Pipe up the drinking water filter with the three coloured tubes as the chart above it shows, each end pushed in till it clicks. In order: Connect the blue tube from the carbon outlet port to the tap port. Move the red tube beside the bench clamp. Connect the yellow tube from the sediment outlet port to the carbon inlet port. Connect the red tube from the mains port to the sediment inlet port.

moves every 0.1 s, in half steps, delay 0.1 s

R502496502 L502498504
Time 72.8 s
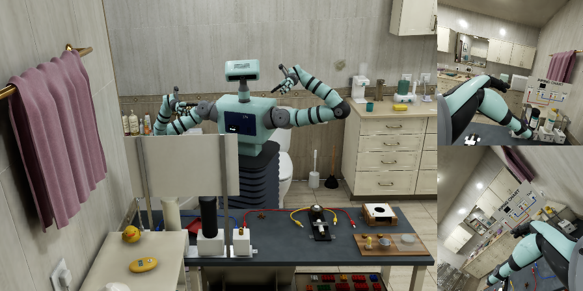C524 R461649703594498465465509407081t513490603i518589604m503590605e405712770 L563629689419543460468526591081t513510603i518411604m503411605e642659695

Lm500501500
R500498504 L500496502i498500500m500516499
R500498504 L500496502i496500500m500537488
Li496500500m501547468
Li497500500m502536463
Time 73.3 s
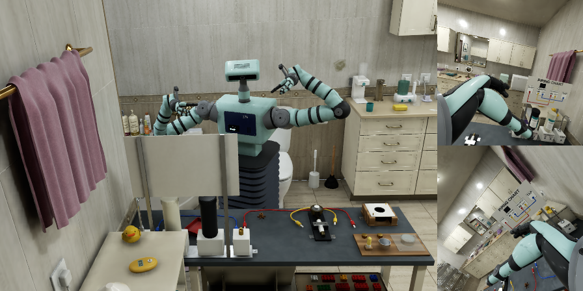C524 R460650703594498465465509407081t513490603i518589604m503590605e405712771 L563629689419543460469526591069t513510603i515411604m504447593e642659695

Lm501517472
hold
Lm500502494
Lm500500496
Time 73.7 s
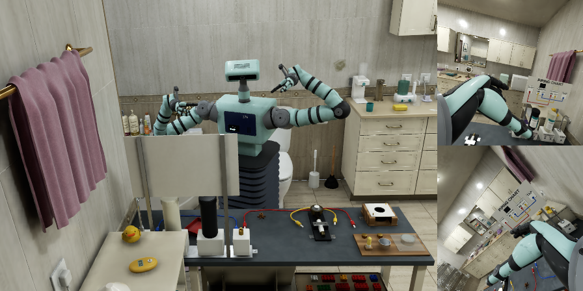C524 R460650703594498465465509407081t513490603i518589604m503590605e405712771 L563629689419543460469526591061t513510603i513411604m505463566e642659695

Rm500499500
Ri498500500m500484499
Ri496500500m500463488
Ri496500500m501453468
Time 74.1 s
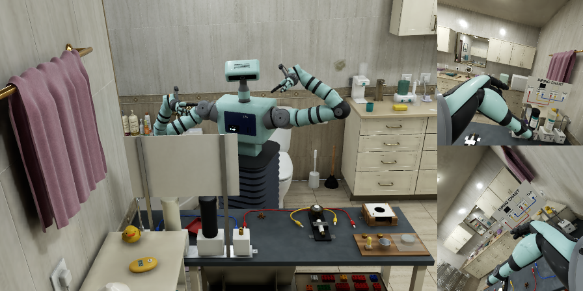C524 R460650703594498465465509407079t513490603i516589604m503572603e405712771 L563629689419543460469526591061t513511603i513411604m505463563e642659695

Ri497500500m502464463
Rm501483472
hold
Rm500498494
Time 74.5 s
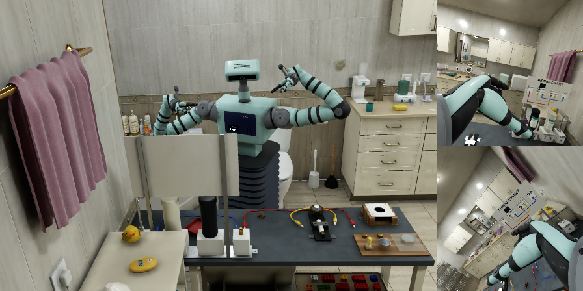C524 R460650703594498465465509407061t513489603i513589604m505537567e405712771 L563629689419543460469526591061t513511603i513411604m505463563e642659695

Rm500500496
hold
Le495500491
hold
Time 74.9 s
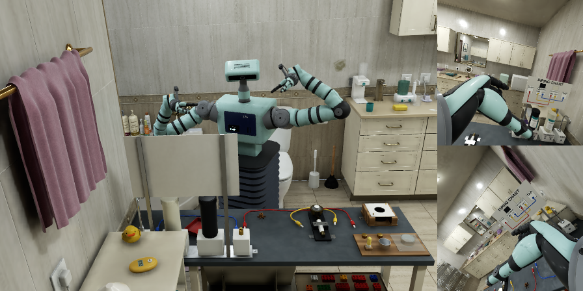C524 R460650703594498465465509407061t513489603i513589604m505537563e405712770 L563629689419543460469526591061t513511603i513411604m505463563e642659695

Le490498483
R500498502498498498500t500504501i500496501 L500500502500500498500t500496501i500504501
R498502502497494494500t500510501i500491501 L498504502503504492500t500490501i500509501
R496504502493490487500t500511501i500488501 L494512499509508487500t500489501i500512501
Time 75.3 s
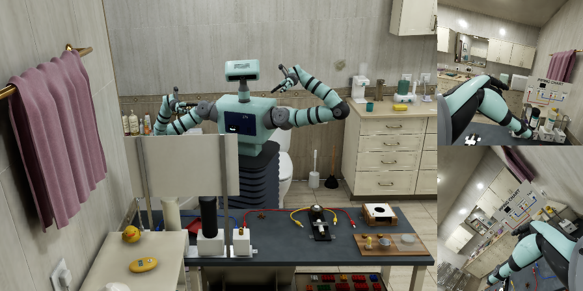C524 R460650703594496467467509406055t513493604i513584605m505537563e406714770 L563630689420546461470526592055t513507604i513416605m505463563e640658692

R496510500490482479500t500513500i500487500 L490522497516514480500t500487500i500513500
R494516497489472471500t500512500i500487500 L487534495525522471500t500488500i500513500
R490524495488462463500t500512500i500487500 L483546494534530463500t500488500i500513500
R489528493487454456500t500513500i500488500 L479552494540534462500t500487500i500512500
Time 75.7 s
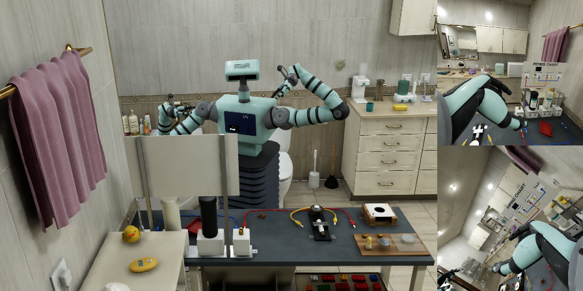C524 R459652703596477483484507401034t513507604i513570605m505537563e413725768 L561637688426564479486516598034t513493604i513430605m505463563e640659692

R489528491487448454500t500511500i500490500e591566457 L481554494548536465500t500489500i500510500
R491526493489446455500t500509500i500495500e585548455 L482554496553536471500t500491500i500505500e495506489
R493526493492442459500t500502500i500496500e571532459 L484552498558534480500t500498500i500504500
R493528493496440463500t500503500i499498500e557518460 L484548500564532489500t500497500i499502500
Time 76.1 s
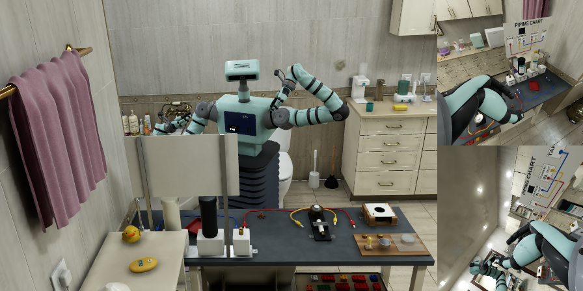C524 R456659702578443527530495405016t513519605i513559605m505537562e435740758 L556652688446578532516472595016t513481605i513441605m505463562e639660690

R492528495500438466500t500504499i500494499m500500499 L486544502567526495500t500496499i500506499m500500499
R492526497501436468500t500501500i500499500m501500500e525502476 L486540502566520501500t500499500i500501500m501500500
R492526497503436470500t500501500e512496481 L486536502570512507500t500499500
R492528497507434475500e503494486 L484530500571506512500
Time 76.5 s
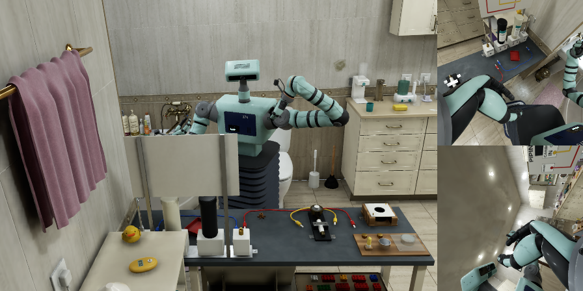C524 R453665701540427556568483429013t513521604i513557605m505537562e442741752 L553660690455549574529430565013t513479604i513443605m506463562e637668685

R492528499509432477500e507496487 L484526498569500513500
R490528501510434477500e526502483 L485522494569494513500
R492526501512434479500e536508486 L487518493569488515500
R492528503514434483500 L485516490569482515500
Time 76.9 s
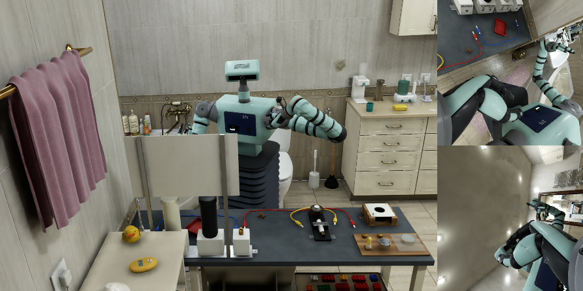C524 R449671700496419559591473469013t513521604i513557605m506537562e447742749 L550664688449499586537410522013t513479604i513443605m506463562e635689681

R489530505518434484500 L485514486569478515500
R487530507520434484500 L484514482567476513500
R487530507524434484500 L484514480565472511500
R485532506528436485500 L484512476565470509500
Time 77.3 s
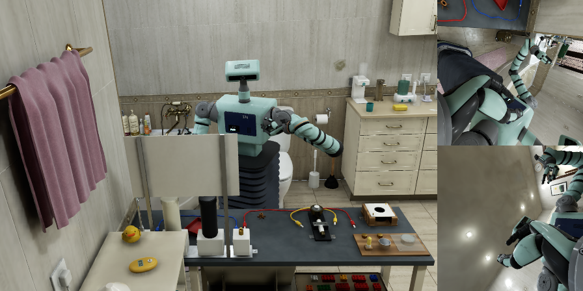C524 R446678700465415538593464506013t513521604i513557605m506537562e451745752 L547666683439458567545412486013t513479604i513443605m506463562e634704685

R483532508532440487500 L487514472565468509500
R481534510536442488500e486520571 L487516468564466507500
R481534510542446486500e475516582 L487518466564466503500
R479534510546450487500e468510591 L487520466564466503500
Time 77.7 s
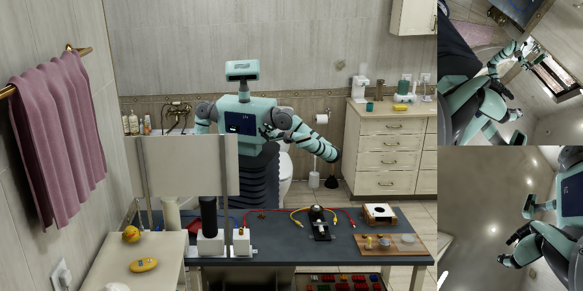C524 R441686700447416488576446537013t513521604i513557605m506537562e450751769 L543670673430430515559432456013t513479604i513443605m506463562e635721700

R477532508550454487500 L490522465566466501500
R477532508556460488500 L492524463566468499500
R477532508559466490500 L492528463564468499500
R477530508563470491500 L494530463567468497500
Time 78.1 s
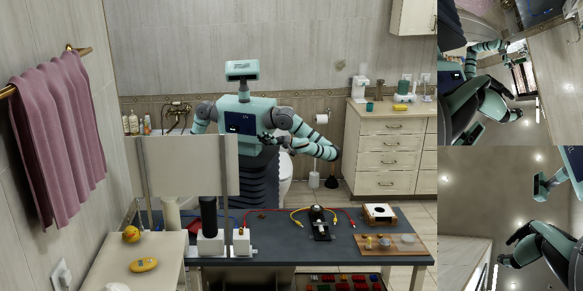C524 R437695699451437440559425531013t513521604i513557605m506537562e441749791 L541676663434435463572458444013t513479604i513443605m506463562e640722709

R477528506565476493500e443452599 L494532463567468495500
R477524504567482495500e444444589 L494536463567468493500
R480524502567486497500 L496540463569470493500
R482522502564490499500 L496540465565474493500
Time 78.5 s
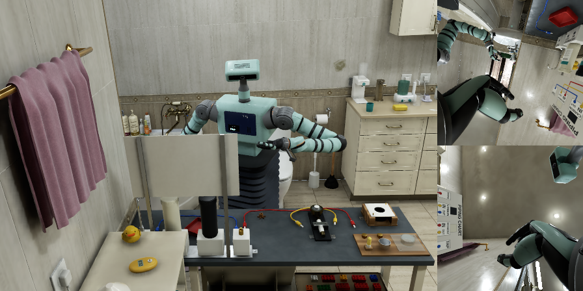C524 R432702699460477411553415498013t513521604i513557605m506537562e430738811 L541685653445468423584484447013t513479604i513443605m506463562e648704708

R486516501554494500500 L497536472557478492500e508372459
R490512499546496501500e500490516 L497534476551480491500e496356457
R490512499542496502500e523514507 L496532477551480491500e481360456
R490512501544496505500 L494534479553482492500e464376458
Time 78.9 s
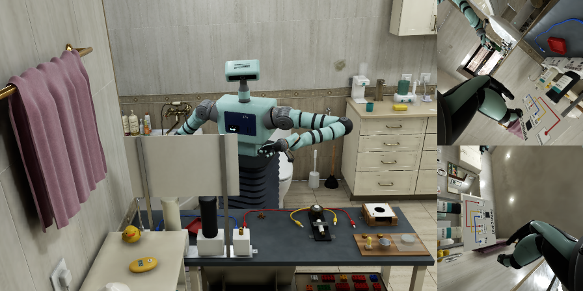C524 R430707698464512407554422469013t513521604i513557605m506537562e430736817 L541695647458506409591499458013t513479604i513443605m506463562e648676699

R488510501544496505500 L494536481553482490500e460402462
R490512499542496504500 L498536482551482489500e467446468
R490512497540498504500 L498532482547484489500e483486474
R490510497540498506500 L498532486545486489500
